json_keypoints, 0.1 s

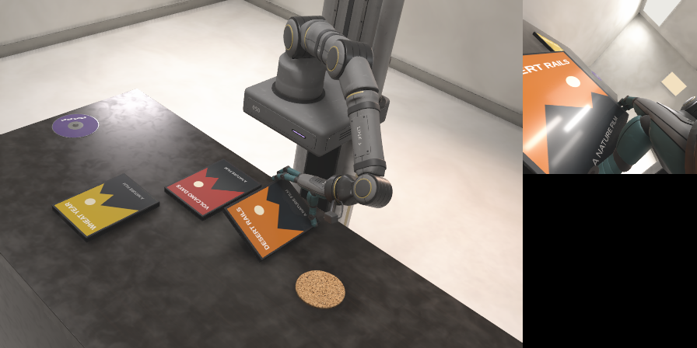R 371 272 37, 7 -40 -91, 0 -91 40, 81, tips 14 -30 89, 18 108 91, 4 107 93. Camera 1228 895 879, -62 -52 -59, -70 71 10
{"arm": {"points": [362.5, 320.8, 146.1, 370.8, 318.4, 16.3, 371.2, 226.4, 57.0], "thumb": [13.5, -30.4, 89.4], "index": [18.2, 108.0, 91.3], "middle": [3.6, 106.9, 93.0]}}

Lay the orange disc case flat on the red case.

{"arm": {"points": [364.6, 285.9, 142.9, 372.7, 271.7, 13.9, 373.1, 183.8, 62.8], "thumb": [13.1, -23.3, 94.9], "index": [17.8, 104.2, 93.7], "middle": [3.5, 106.5, 93.1]}}
